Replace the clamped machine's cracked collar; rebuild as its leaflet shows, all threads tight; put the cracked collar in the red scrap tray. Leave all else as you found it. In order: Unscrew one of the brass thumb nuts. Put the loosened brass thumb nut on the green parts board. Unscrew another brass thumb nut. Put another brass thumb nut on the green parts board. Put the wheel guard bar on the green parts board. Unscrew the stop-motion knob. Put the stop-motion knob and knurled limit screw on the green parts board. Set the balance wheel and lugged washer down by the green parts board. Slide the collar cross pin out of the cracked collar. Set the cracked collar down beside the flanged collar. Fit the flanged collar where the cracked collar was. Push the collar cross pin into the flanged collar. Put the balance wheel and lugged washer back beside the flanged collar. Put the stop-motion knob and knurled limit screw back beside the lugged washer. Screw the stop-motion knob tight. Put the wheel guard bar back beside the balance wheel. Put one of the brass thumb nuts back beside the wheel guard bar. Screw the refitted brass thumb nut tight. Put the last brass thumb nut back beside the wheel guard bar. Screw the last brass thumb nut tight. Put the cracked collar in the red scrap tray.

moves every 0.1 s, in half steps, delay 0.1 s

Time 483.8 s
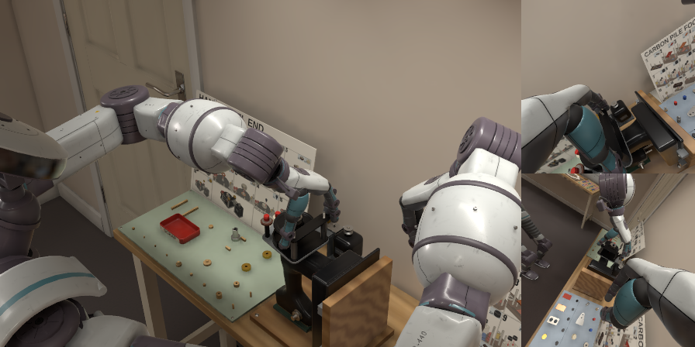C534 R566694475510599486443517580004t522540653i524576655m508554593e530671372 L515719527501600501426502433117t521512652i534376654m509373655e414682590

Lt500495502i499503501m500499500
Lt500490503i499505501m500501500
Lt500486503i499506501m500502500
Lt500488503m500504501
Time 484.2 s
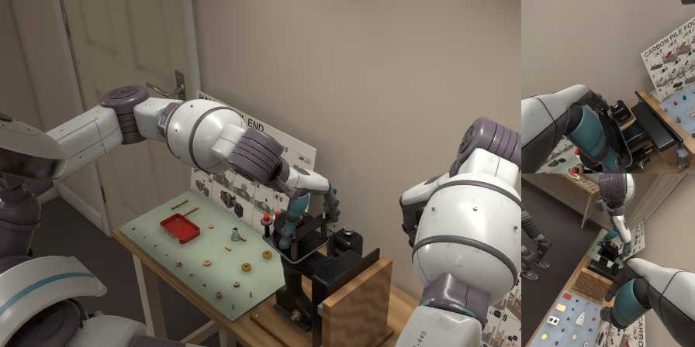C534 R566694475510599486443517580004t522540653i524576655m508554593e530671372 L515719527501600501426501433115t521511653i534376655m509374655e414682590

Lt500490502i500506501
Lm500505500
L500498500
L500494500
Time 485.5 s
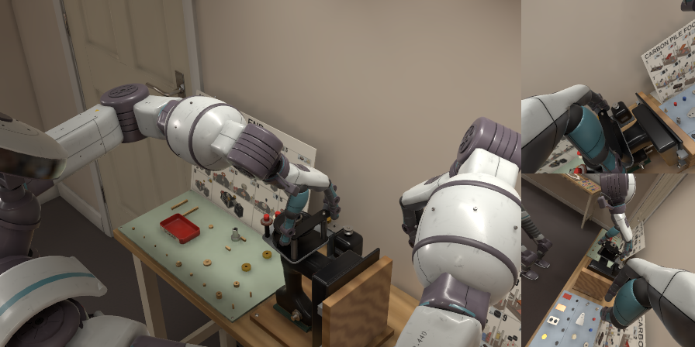C534 R566694475510599486443517580004t522540653i524576655m508554593e530671372 L515716527501600501426502433113t521510653i535377655m509375654e415681590

L500476500
L498472501
L497460504
L493450510
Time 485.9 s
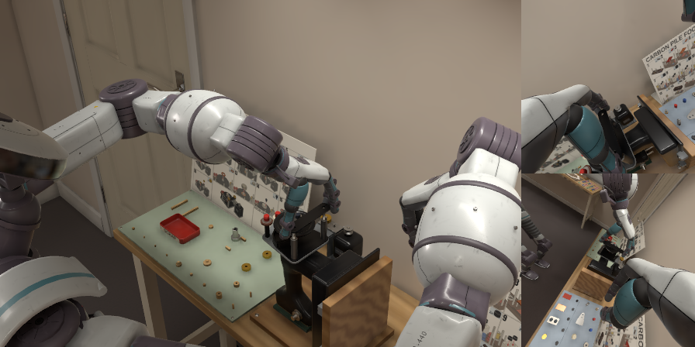C534 R566694475510599486443517580004t522540653i524576655m508554593e530671372 L515711527501600501426502433113t521510653i535377655m508375654e415678590

L479452534e469472519
L458466562i498505501m501504501
L443478586
L436490594e405506551
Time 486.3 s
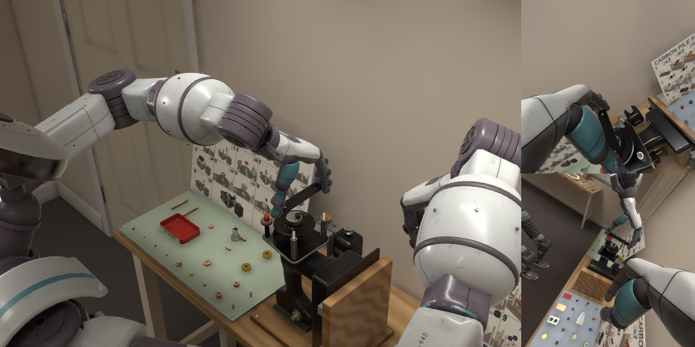C534 R566694475510599486443517580004t522540653i524576655m508554593e530671372 L510703536502600501426502433113t521510653i534377655m509375655e409674594

L437496596e399508549
L438498593e399508543
L439500592e400508536
L439502592e396510533
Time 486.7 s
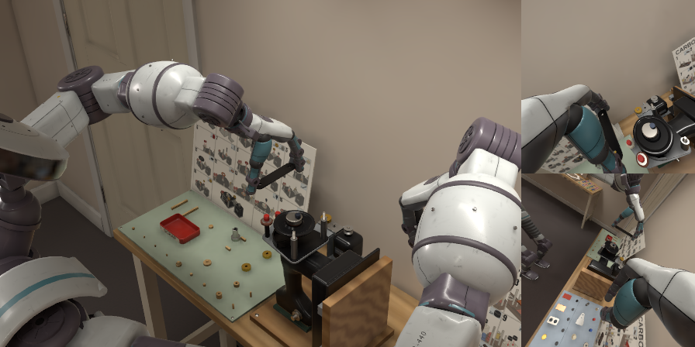C534 R566694475510599486443517580004t522540653i524576655m508554593e530671372 L496702555502600501426502433113t521510653i534377655m509375655e388676604

L440520590e400522527
L445542585e404528521
L460566570
L472590553
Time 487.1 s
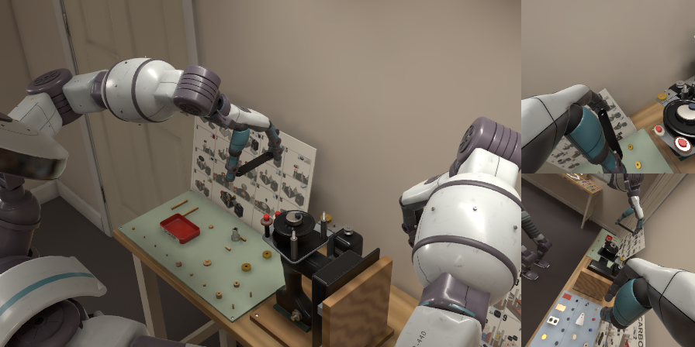C534 R566694475510599486443517580004t522540653i524576655m508554593e530671372 L485707573502600501426502433113t521510653i534377655m509375655e368679609

L486608531
L498608519e476548500
L502610510e484546499
L503612507e488548497
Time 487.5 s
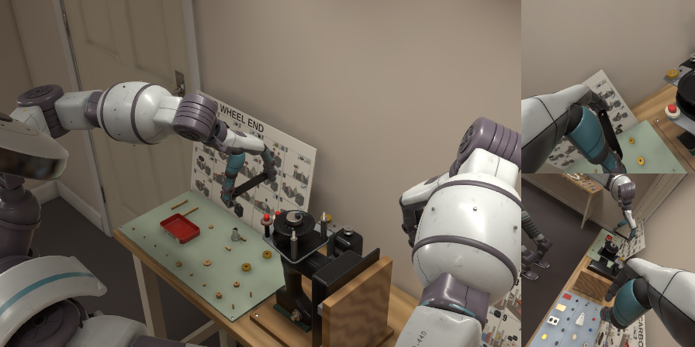C534 R566694475510599486443517580004t522540653i524576655m508554593e530671372 L482729580501600501426501433113t521510653i534377655m509375655e358690610

L503612507e489550494
L502612510e490550493
L502612508e494548492
L503610507
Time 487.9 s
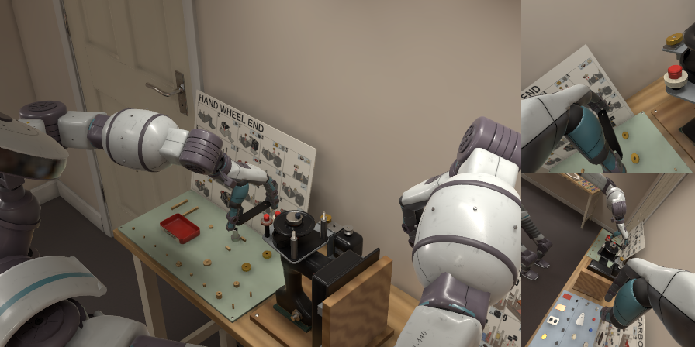C534 R566694475510599486443517580004t522540653i524576655m508554593e530671372 L483752581501600501426501433113t521510653i534377655m509375655e356699609

L505600506
L503594505
L500582504e498534492
L502570504e499526494
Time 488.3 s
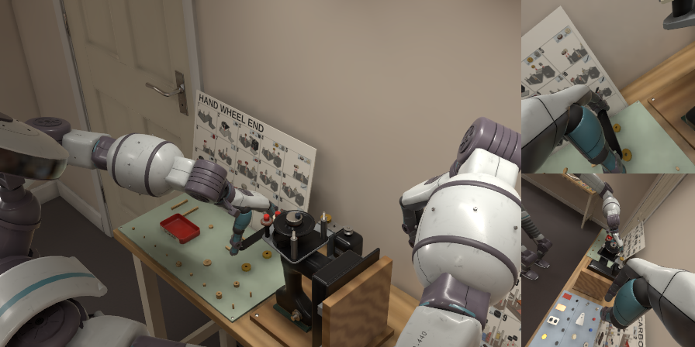C534 R566694475510599486443517580004t522540653i524576655m508554593e530671372 L483773583501600501426501433113t521510653i534377655m509375655e355710607

L502558504e499522494
L500550500
L500536500
L498526501
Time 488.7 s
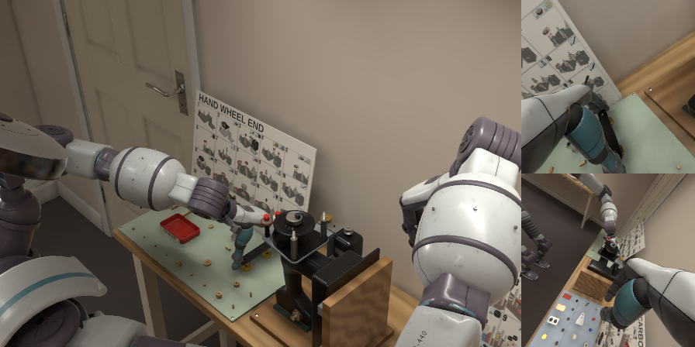C534 R566694475510599486443517580004t522540653i524576655m508554593e530671372 L484783583501600501426501433113t521510653i534377655m509375655e355715606

L500512500
L500504500
hold
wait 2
L500502500
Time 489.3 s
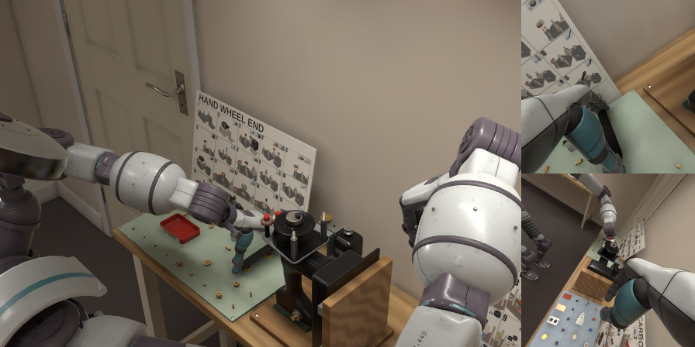C534 R566694475510599486443517580004t522540653i524576655m508554593e530671372 L483787583501600501426502433113t521510653i534377655m509375655e355716605

L500508500
L500512500
L500512500
L500512500
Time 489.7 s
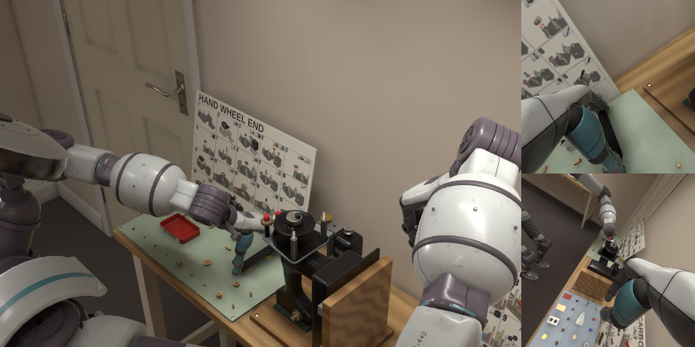C534 R566694475510599486443517580004t522540653i524576655m508554593e530671372 L483788583501600501426502433113t521510653i534377655m509375655e355717605

L499512498
L499510498
L500500500
hold
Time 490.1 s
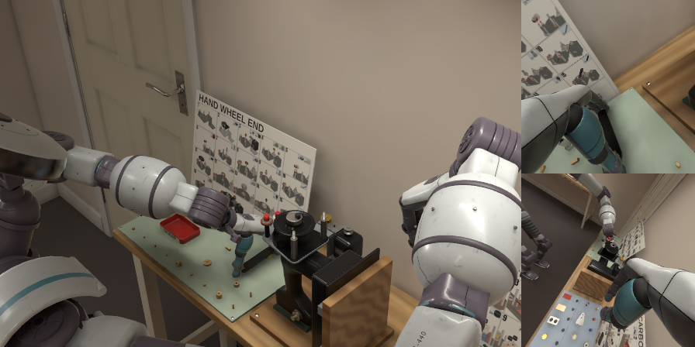C534 R566694475510599486443517580004t522540653i524576655m508554593e530671372 L483789583502600502426502433113t521509653i534377655m508374655e355718605

Lt500492502i498505501m502505501
hold
hold
L500500500
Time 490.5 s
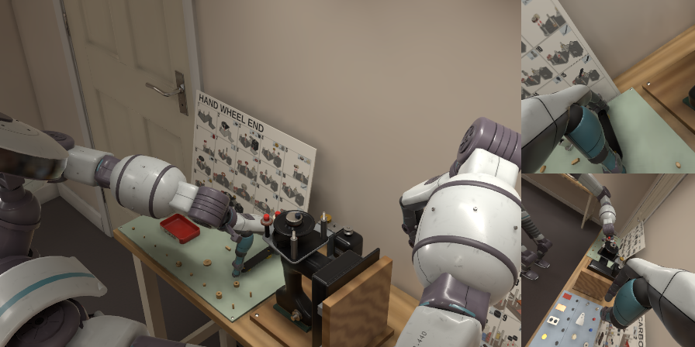C534 R566694475510599486443517580004t522540653i524576655m508554593e530671372 L483789583501600501426502433114t521510653i533377655m509375655e355718605

Lt500495501i499503501m501503500
Lt500499500i500501500m500501500
Lt500501500i500499500m500499500
hold
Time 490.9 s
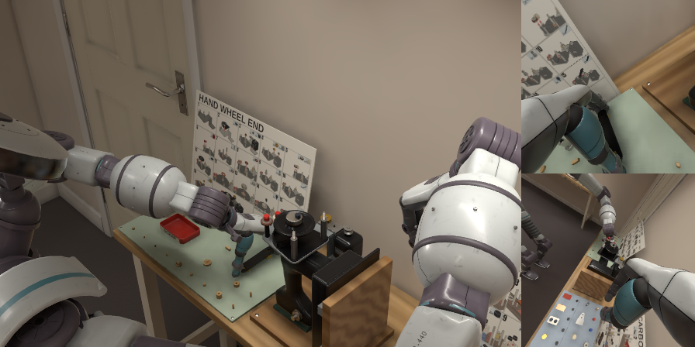C534 R566694475510599486443517580004t522540653i524576655m508554593e530671372 L483789583501600501426502433115t521511652i534377655m509375655e355718605

Lt500501500i500499500m500498500
Li500499500m500498500
Lt500503499i500497500m500497500
Li500497500
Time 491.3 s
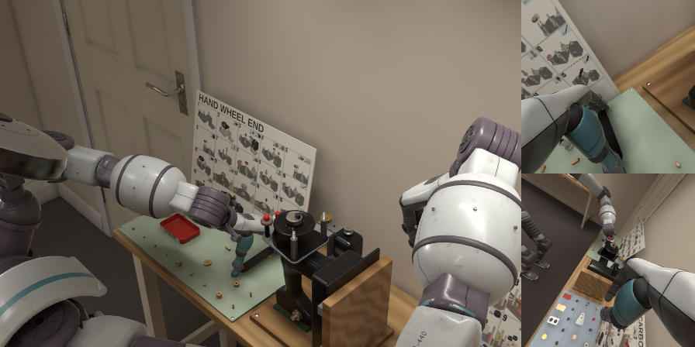C534 R566694475510599486443517580004t522540653i524576655m508554593e530671372 L483789583501600501426502433119t521513652i534375654m509372655e355718605

Lm500498500
hold
Lm500501500
Lm500501500
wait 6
L500480500
L499458498t500492502i500502500
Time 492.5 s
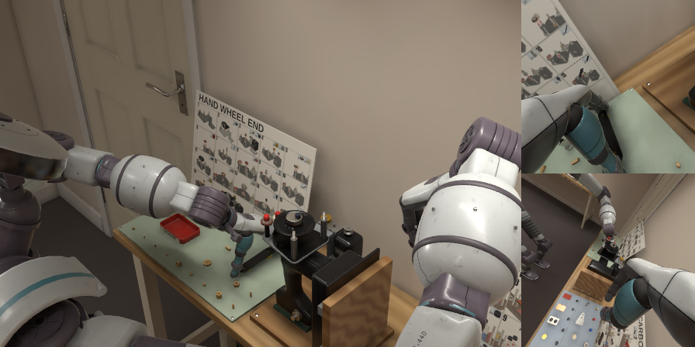C534 R566694475510599486443517580004t522540653i524576655m508554593e530671372 L483789583501600501426501433119t521515651i534372654m509371655e355718605

L499430498t500489502i500505500m500504499
L497416495t500487501i500508500m500507499e499460512
L497398495t500489500i500509500m500510500e500452513
L497392493t500490500i500509500m500510500e504446514
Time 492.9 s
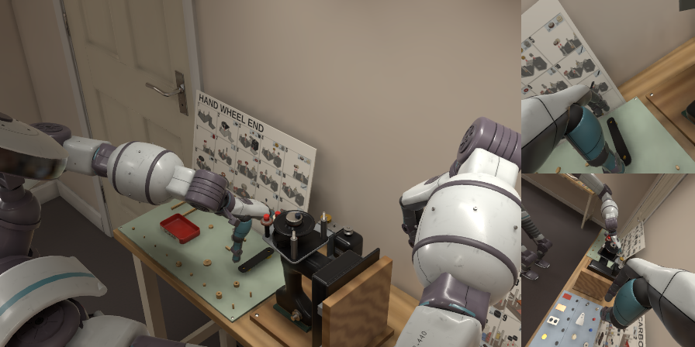C534 R566694475510599486443517580004t522540653i524576655m508554593e530671372 L483774583502600501426502433103t521502653i534380655m509377654e355713606

L497388493t500490500i500510500m500511500
L497386493t500489500i500510500m500511500
L496386491t500489500i500511500m500511500e508450507
L497386493t500489500i500510500m500511500e512444507
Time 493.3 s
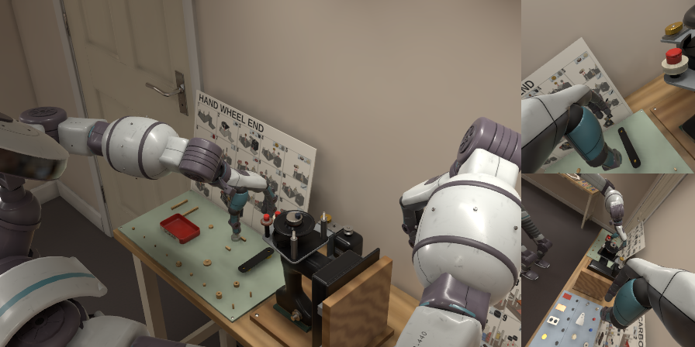C534 R566694475510599486443517580004t522540653i524576655m508554593e530671372 L482751581502600501426502433077t521489653i534393655m509391654e355703609

L498386492t500490500i500511500m500510500e514444507
L498388490t500491500i500511500m500510500e513450505
L499386489t500499500i500505500m500505500e517448503
L500390487t500499500i500504500m500505500e521448501
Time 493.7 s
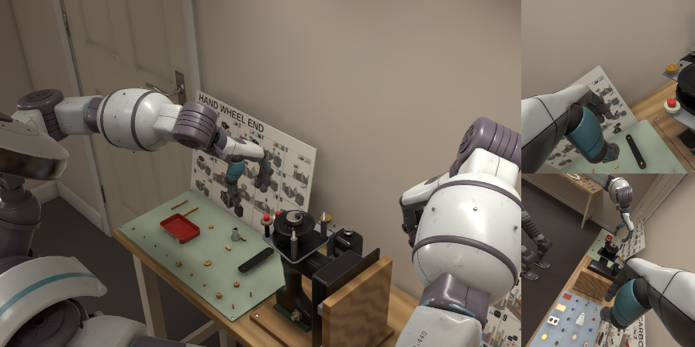C534 R566694475510599486443517580004t522540653i524576655m508554593e530671372 L482728579502600501426502433052t521477653i534407655m509404654e357692610

L509396472t500502500i500501500m500501500e539448497
L520402453t500497500i500503500m500501500
L534428431t500499500i500501500m500501500
L547452416m500501500
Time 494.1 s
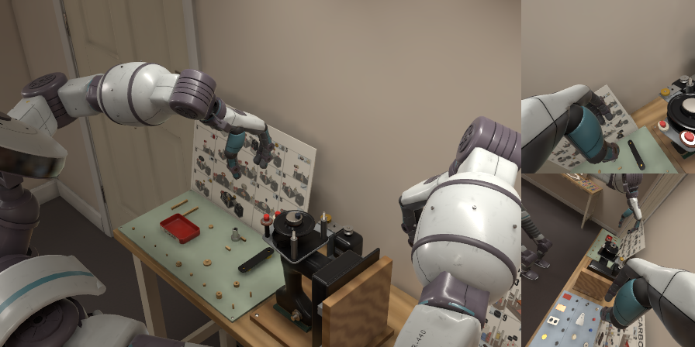C534 R566694475510598486443517580004t522540653i524576655m508554593e530670372 L484707572502600501426502433049t521477653i534409655m509406654e364682610

L553478409t500496500i500502500m500503500e601474475
L552496412t500499500i500499500m500501500e594482474
L545504422t500498500i500501500m500501500e586490471
L539504431t500501500i500499500e575496472
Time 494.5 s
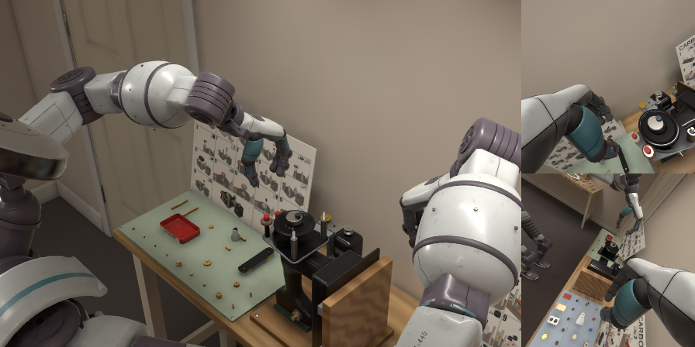C534 R566694475510598486443517580004t522540653i524576655m508554593e530671372 L494703554501600501426501433046t521475653i534410655m509408654e383677605

L534504440500500500500t500501500e560494477
L529508449t500501500
L523504460t500499500
L517502470t500499500
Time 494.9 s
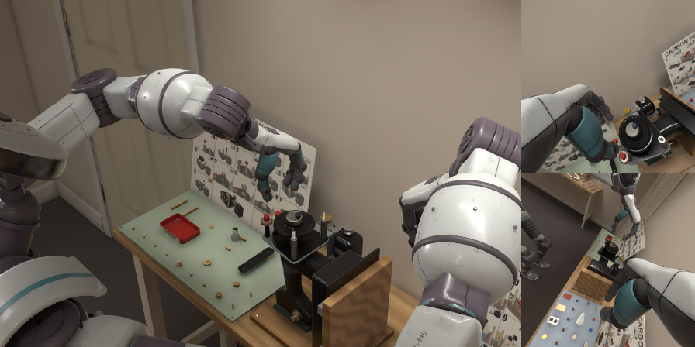C534 R566694475510598486443517580004t522540653i524576655m508554593e530671372 L501704542501600501426501433047t521476653i534409655m509408654e397676600

L509500482
hold
hold
hold
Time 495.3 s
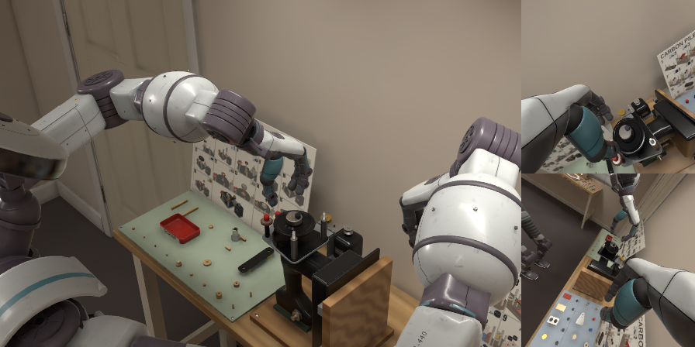C534 R566694475510599486443517580004t522540653i524576655m508554593e530671372 L503704539501600501426501433046t521475653i534409655m509408654e401676598

hold
hold
L510514493
L521526488
L524538485
